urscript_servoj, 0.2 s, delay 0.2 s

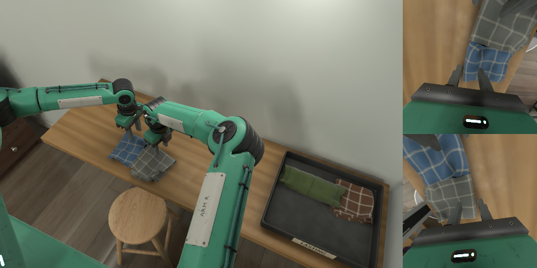R joints 99 -4 -123 72 -65 60 170, 601 106 53, -5 5 -100, 97 -24 -6, 40. L joints 80 42 -92 90 86 -82 -45, 622 234 55, -6 -4 -100, -100 6 6, 40. Torso joints 680. Base. Camera 127 -269 927, 55 24 -80, 40 -92 0
servoj([1.7276, -0.0741, -2.1466, 1.2494, -1.1303, 1.0542, 2.9601]) # right
rq_move(163) # right
servoj([1.3912, 0.7323, -1.6034, 1.5754, 1.5039, -1.4324, -0.7842]) # left
rq_move(162) # left
set_torso([0.680])
set_base([0.000, 0.000, 0.0000])

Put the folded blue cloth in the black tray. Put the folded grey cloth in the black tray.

servoj([1.6762, -0.0909, -2.1676, 1.2256, -1.1575, 1.0271, 2.9192]) # right
servoj([1.3604, 0.7257, -1.6383, 1.5537, 1.4834, -1.3767, -0.7939]) # left
set_base([0.000, 0.000, 0.0003])
